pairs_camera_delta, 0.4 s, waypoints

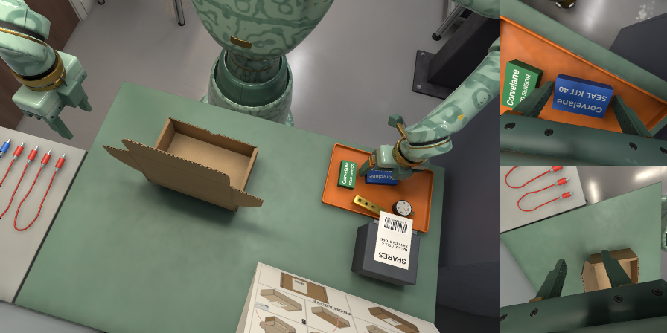R -332 -90 629, -8 43 90, 32 -84 43, 56. L 343 17 859, -6 35 93, 100 6 5, 94. Base. Camera 1591, 6 -34 -94

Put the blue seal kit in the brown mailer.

R: position x=+0 y=+0 z=+0 | L: position x=+0 y=+0 z=-1 grip=-25 | base forward=+0 left=+0 turn_left=+0.0
